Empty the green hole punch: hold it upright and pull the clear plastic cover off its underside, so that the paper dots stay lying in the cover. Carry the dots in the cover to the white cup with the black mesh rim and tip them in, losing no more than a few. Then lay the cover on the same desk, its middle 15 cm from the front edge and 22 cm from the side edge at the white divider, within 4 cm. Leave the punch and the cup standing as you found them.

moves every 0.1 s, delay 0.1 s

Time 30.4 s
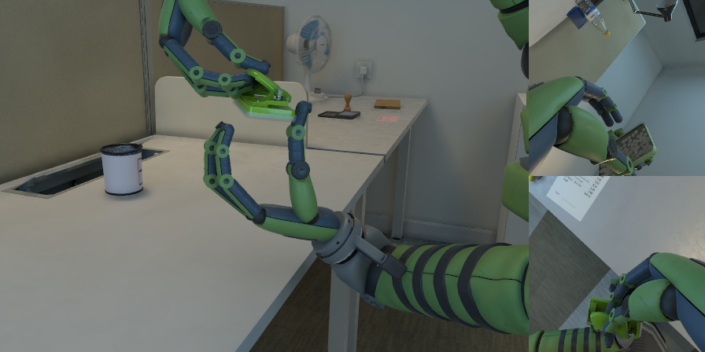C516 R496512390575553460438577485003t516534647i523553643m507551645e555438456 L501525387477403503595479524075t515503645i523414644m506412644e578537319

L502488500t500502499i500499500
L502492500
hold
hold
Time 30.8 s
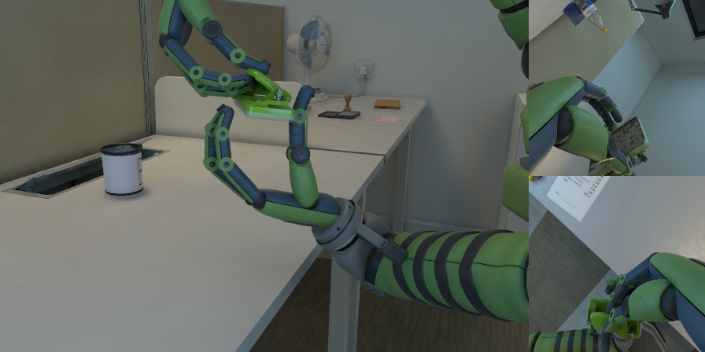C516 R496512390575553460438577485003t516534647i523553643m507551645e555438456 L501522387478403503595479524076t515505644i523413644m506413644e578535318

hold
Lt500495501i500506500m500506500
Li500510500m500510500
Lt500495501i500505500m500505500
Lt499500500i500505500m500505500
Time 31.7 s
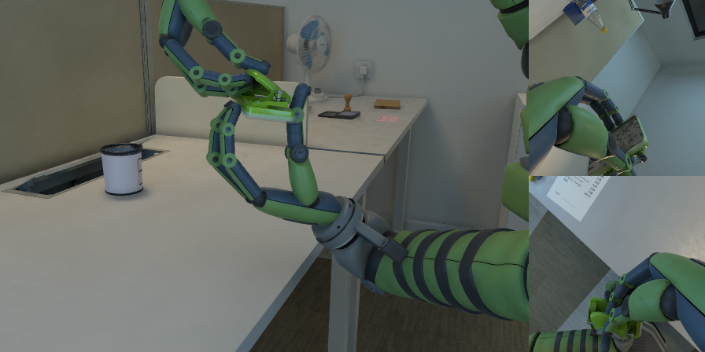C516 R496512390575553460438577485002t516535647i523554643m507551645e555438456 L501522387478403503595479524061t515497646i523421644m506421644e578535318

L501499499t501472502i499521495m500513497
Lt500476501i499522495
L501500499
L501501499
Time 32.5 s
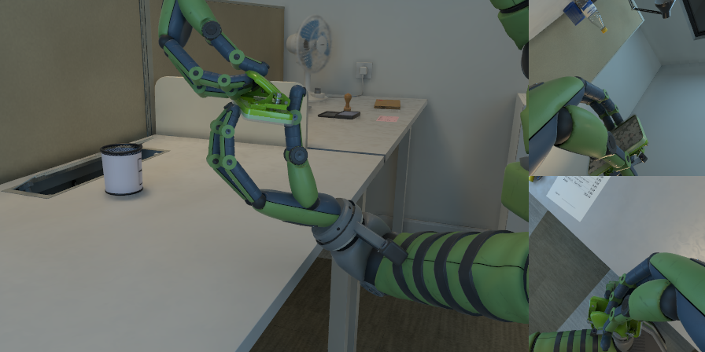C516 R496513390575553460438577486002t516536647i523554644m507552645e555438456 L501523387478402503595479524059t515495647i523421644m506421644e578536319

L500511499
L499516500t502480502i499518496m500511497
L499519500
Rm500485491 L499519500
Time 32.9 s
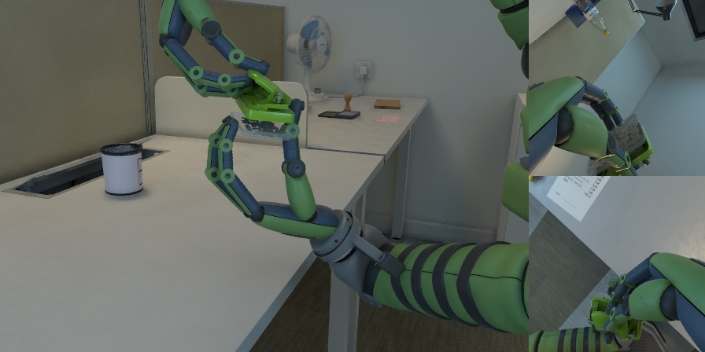C516 R496512390575553460438577485002t516536646i523555644m506551645e555438456 L500528387478403503595479524059t515495647i523421644m506421644e578539320

L500514500
L500508500
hold
hold
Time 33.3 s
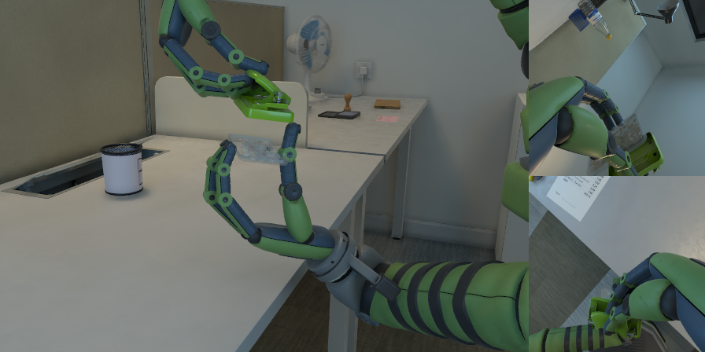C516 R496512390575553460438577485002t516536646i523554643m507552645e555438456 L500533387478402503595479524059t515495647i523421644m506421644e578542322

hold
hold
R499498508500501500500
R497497519500503500500
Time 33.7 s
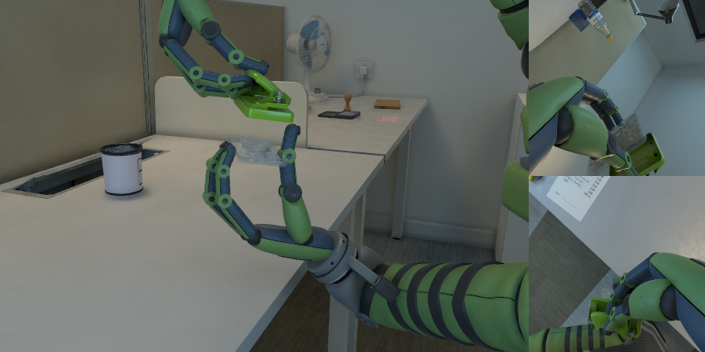C516 R496512390575553460438577486002t516536646i523554643m507552645e555438456 L500533387478403503595479524059t515494647i523421644m506421644e578542322

R493497538500507500500
R490497552500511500500
R488498562500515500500
R488499566500517500500
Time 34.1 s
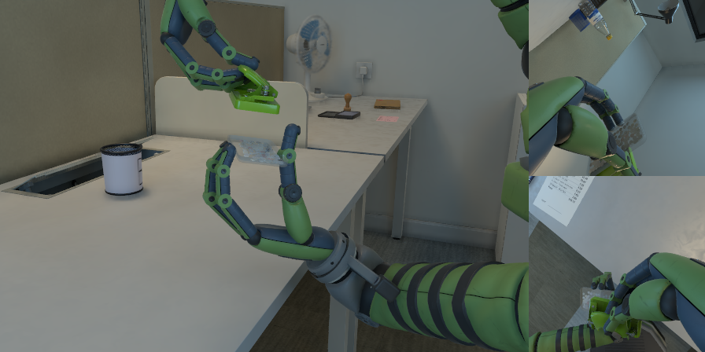C516 R492512406570553451437577493002t516536646i523554643m507552645e558435465 L500533387478403503595479524059t515494647i523421644m506421644e578542322

R489501566499519500500m498483491
R489503566499520499500
R489504566500520499500 L501498500500500499500
R488505566500521500500 L502498499500500497500
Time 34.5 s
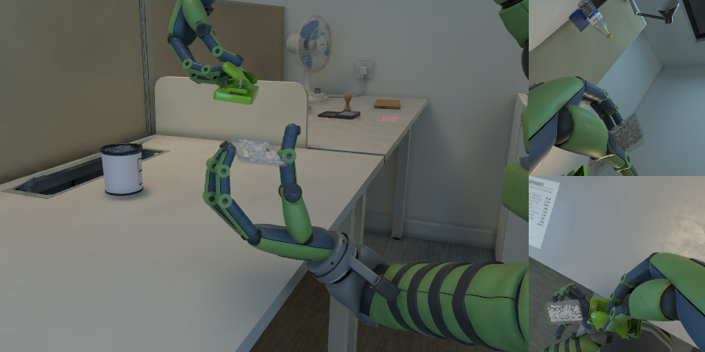C516 R487513430556552435438578508002t516536646i523554643m507551645e562432476 L500533387478403503595479524059t515494647i523421644m506421644e578542322

R489505566500521500500 L502498499499500496500
R490505565500521500500 L503498499499500495500
R490505565500521499500 L502497499499500495500t501482501
R489504564500521500500 L502497499499500494500
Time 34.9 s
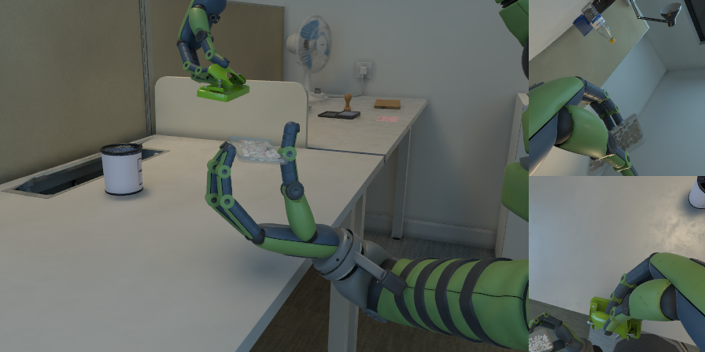C516 R481515453537551423442578524002t516536646i523554643m507551645e566432484 L500533387472404504593473524059t515495647i523421644m506421644e579540319

R489504565500521500500 L502497499499500495500e501492493
R490504564499521500500 L503497500499500495500
R490505564499521500500 L503497500499500495500t501481502i499517497m499510498
R490505564499521500500 L502498499499499494500
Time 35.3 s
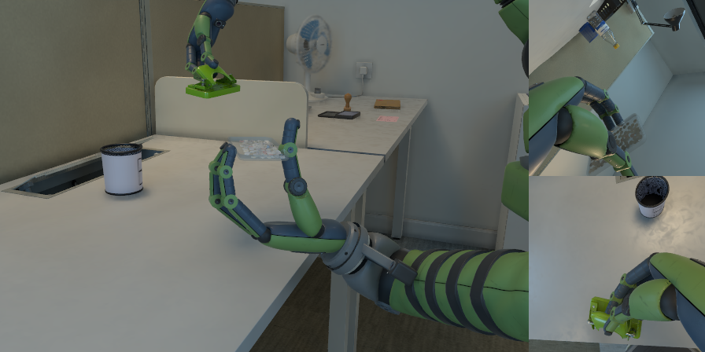C516 R476517476516550415451579537002t516536646i523554643m507551645e567433490 L500532387465406505591467524060t515496646i523421644m506421644e579538317

R490505564500521500500 L502498499499500495500t501482502i498516497
R490505563500521499500 L502498499499500496500t501483502m500509498
R490506563500521499500 Lt501484502i498515497
R490508562500521500500 Li499515497
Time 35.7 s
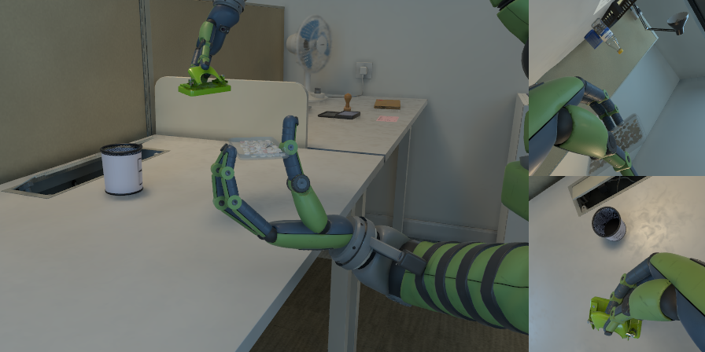C516 R470520499493550413463579548002t516536646i523554643m507551645e565436495 L500532387460409506589463525059t515496646i523421644m506421645e580537315

R491511562500521500500
R490514560499521500500
R490516559499521500500
R490519559500520500500
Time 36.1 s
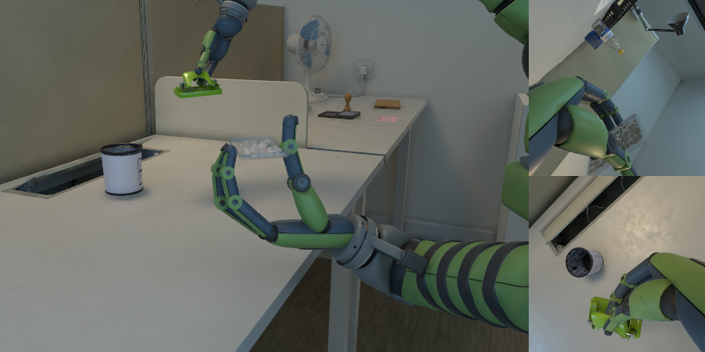C516 R465525522471549418477580556002t516536646i523554643m507551645e561442501 L500532387460409507589463525059t515495647i523421644m506421645e580537315

R491522558500520500500e482525513
R491525557500519500500
R491527555500519500500
R490529553500518500500
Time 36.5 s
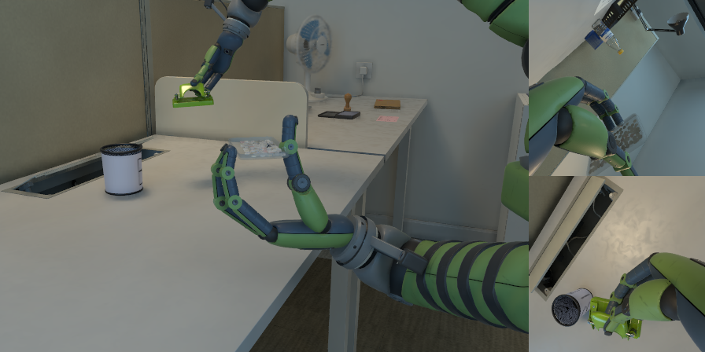C516 R460534544453549427491580559002t516536646i523554643m507551645e554452506 L500532387460409507589463525059t515495647i523421644m506421645e580537315

R490532552500518500500
R491534551500517500500
R491536550499517500500
R491536549499517500500
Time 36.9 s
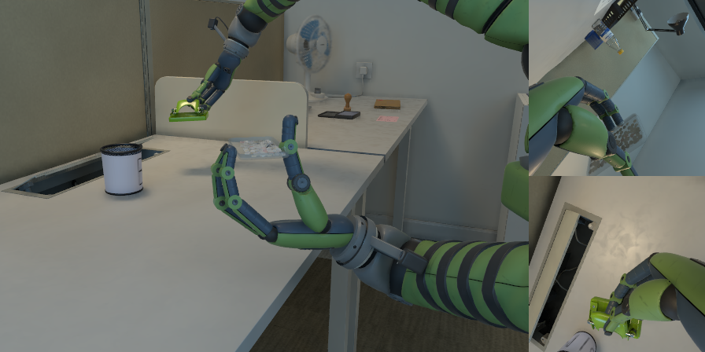C516 R455547563439549438505581559002t516536646i523554643m507551645e549465514 L500532387460409507589463525059t515495647i523421644m506421645e580537315

R491537549500517500500
R491536549500517500500
R491535546500516501500
R492535542500515501500
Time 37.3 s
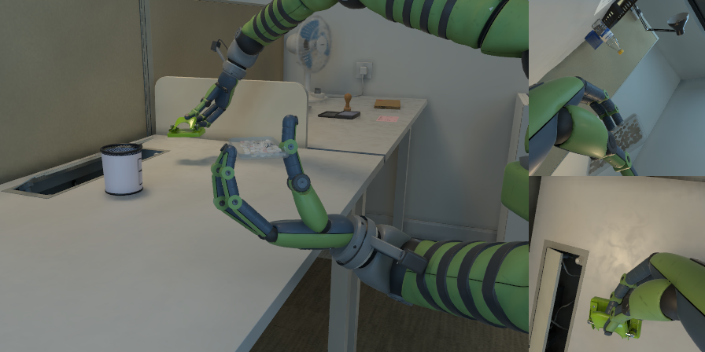C516 R450561582428549451517581556002t516536646i523554643m507551645e546484522 L500532387460409507589463525059t515495647i523421644m506421645e580537315

R495533529500511501500
R498531515
R499523504
R501515501
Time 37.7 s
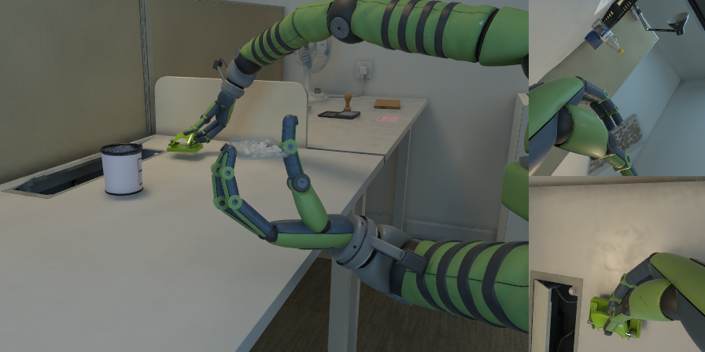C516 R448573590423549458522581554002t516536646i523554643m507551645e546498527 L500532387460409506589463525059t515495647i523421644m506421645e580537315

R501508500
R501505499t501521497i499492497m499487493
R501502499t500507499i500497499m500495498
Rt500499500i500501500m500501500
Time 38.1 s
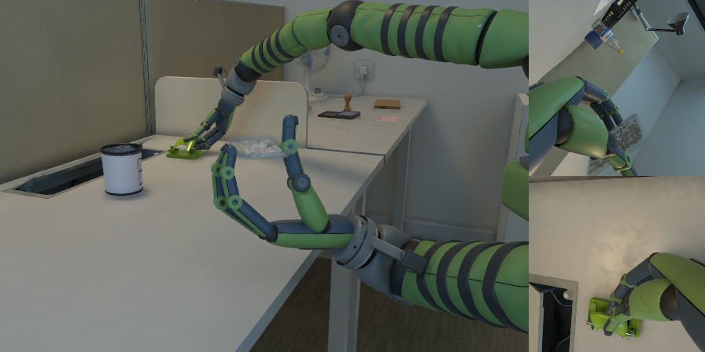C516 R448575590423548458521581554003t516535646i523554643m507552645e546500527 L500532387460409506589463525059t515495647i523421644m506421645e580537315

Ri500502500m500501500
Rt500499501i500502500m500502500
Rt500498501i500502500m500502500
Rt500493501i500506500m500506499
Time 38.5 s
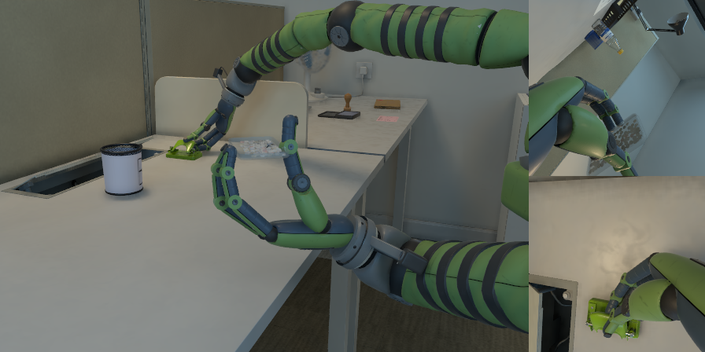C516 R448576590423548458522581554008t516533647i523557644m507555646e546500527 L500532387460409506589463525059t515495647i523421644m506421645e580537315

Rt499490500i500508500m499506498
Rm499504499
Ri500501500m500501499
Ri500497500m500499500
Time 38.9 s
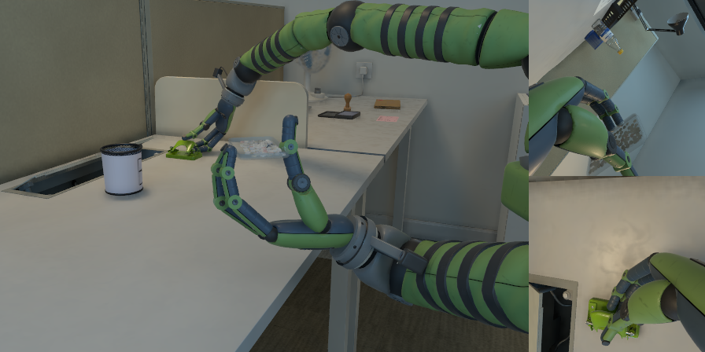C516 R448576590423548458522581554024t515523647i523565644m506560644e546500527 L500532387460409506589463525059t515495647i523421644m506421645e580537315

Ri500495500
Ri500496500
hold
hold
hold
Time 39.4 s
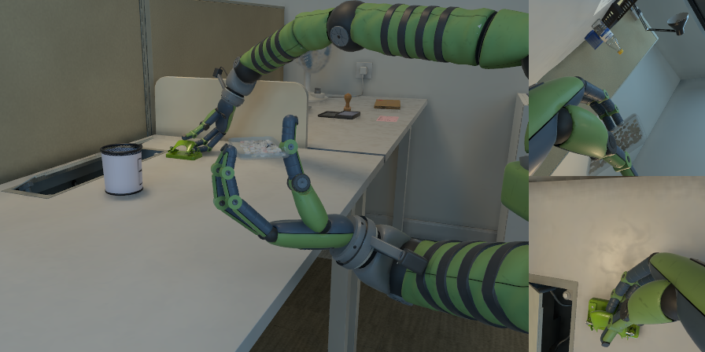C516 R448576590423548458522581554021t515523647i523559644m506559644e546500527 L500532387460409506589463525059t515495647i523421644m506421645e580537315

hold
hold
R501497499
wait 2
R502498499
Ri500499500
Ri499500500
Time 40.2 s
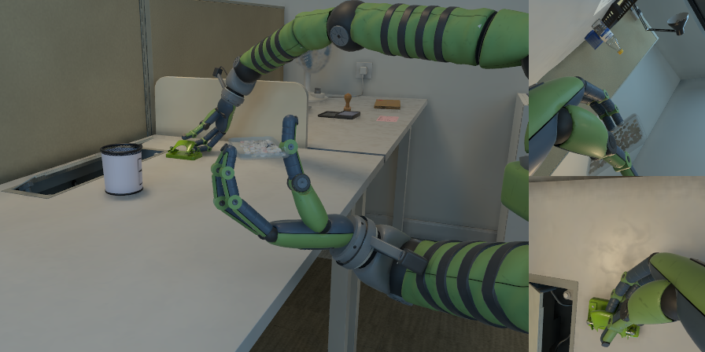C516 R448575590423548458522581554021t515523647i523560644m506559644e546500527 L500532387460409506589463525059t515495647i523421644m506421645e580537315

R503498502
R504497506t500498500i500501500m500501500
R506495510
R507493512t500497500i500502500m500503500
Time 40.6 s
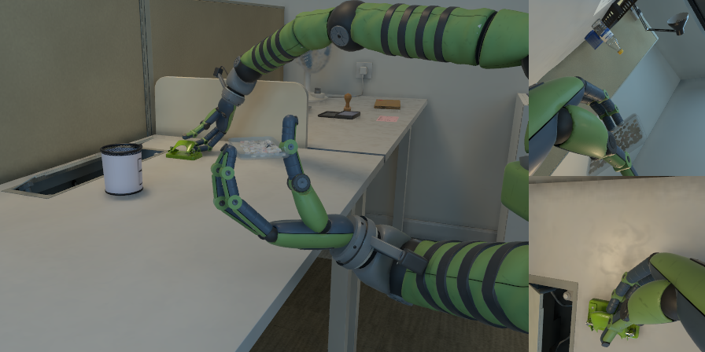C516 R449575592423548458522581554023t515522647i523560644m506560644e547501528 L500532387460409506589463525059t515495647i523421644m506421645e580537315

R507489512t500496500i500504500m500504500
R507485512t500498500i500502500m500503500
R506476510t500493500i500507500m500507500
R504468506t500497500i500502500m500503500
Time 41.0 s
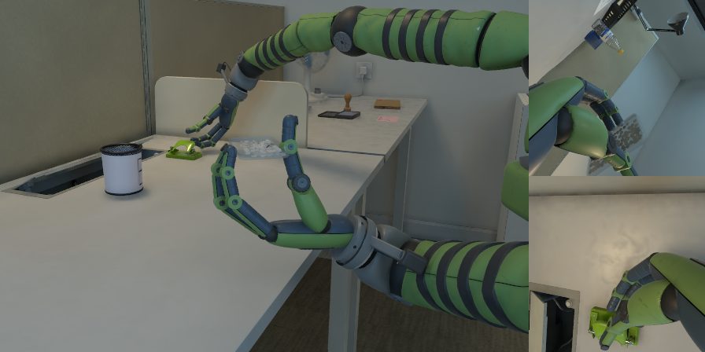C516 R451571596423548459522581554030t515519647i523563644m506564644e549503531 L500532387460409506589463525059t515495647i523421644m506421645e580537315

R504457495502498500500t500493500i500507500m500507500
R504452482504495500500t500497500i500502500m500502500
R506455467508490500500t500492499i500507500m500507500e492432468
R510466457511485499500t500497500i500502500m500502500e495433463
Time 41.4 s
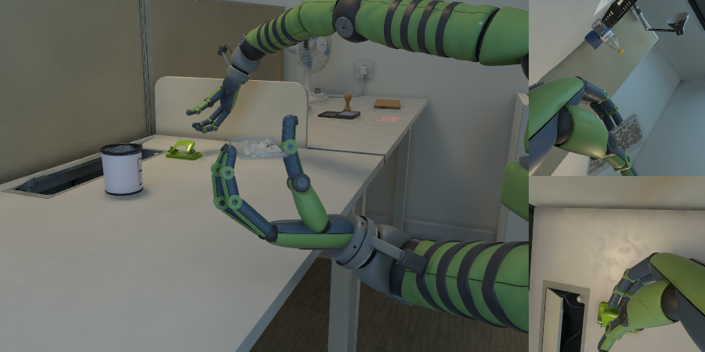C516 R452557594424550457519579558042t515512647i523569644m506570644e548485525 L500532387460409506589463525059t515495647i523421644m506421645e580537315

R512474451512483499500t500493499i500507500m500507500e499437462
R512475449513482499500t500498500i500503500m500502500
R511475448513482500500t500493499i500507500m500506500
R511475448513482499500t500497500i500502500m500502500
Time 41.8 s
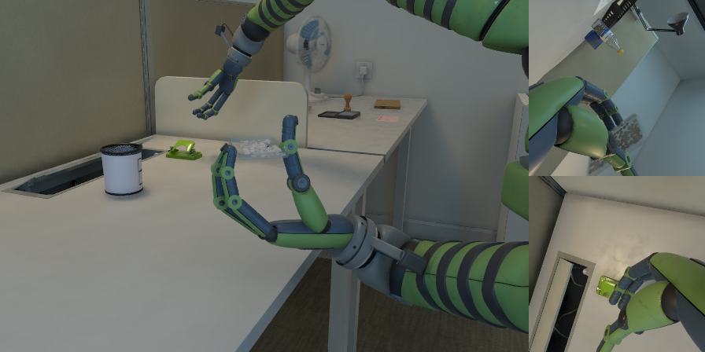C516 R456547576434557451506569572054t514506646i523576644m506576644e550462512 L500532387460409506589463525059t515495647i523421644m506421645e580537315

R511475449512482499500t501494499i500505500m500506500
R511475449512482499500t501498500i500502500m500503500
R511475449512482500500t500495499i500505500m500505500
R511476448513482500500t500497500i500503500m500502500
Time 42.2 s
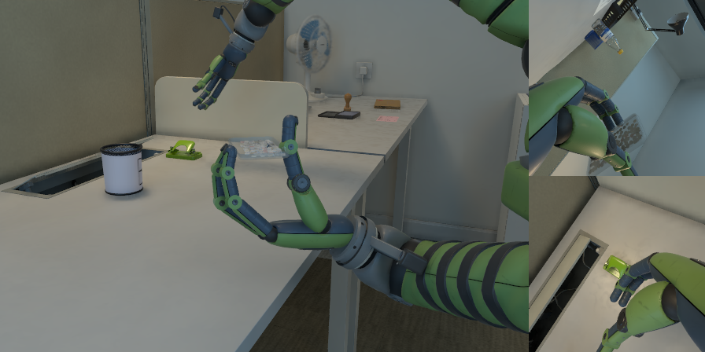C516 R460539557446566447489557582065t515501645i523580644m506581644e557446502 L500532387460409506589463525059t515495647i523421644m506421645e580537315

R511476448513482500500t500495499i500505500m500504500
R511477447512482500500t500497499i500503500
R511479446512482500500t500496499i500504500m500504500
R511480445512482501500t500497499i500503500m500503500
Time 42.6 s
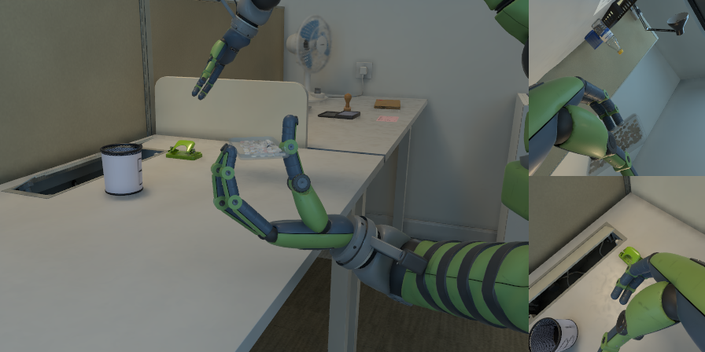C516 R464532539458574448470543585074t515496644i523585644m506585644e567434495 L500532387460409506589463525059t515495647i523421644m506421645e580537315

R512481445512482501500t500496499i500504500m500504500
R513482444512482502500
R513484443512481502500t500497500i500503500m500503500
R512486443512481503500t500498500
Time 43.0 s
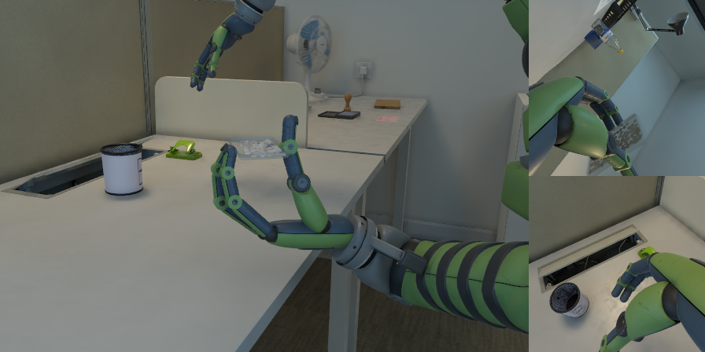C516 R469526519467581452451529582082t515492643i523590644m506589644e578425490 L500532387460409506589463525059t515495647i523421644m506421645e580537315

R512487445511483503500
R512489447510484503500
R512491450509485503500
R511492453508486504500
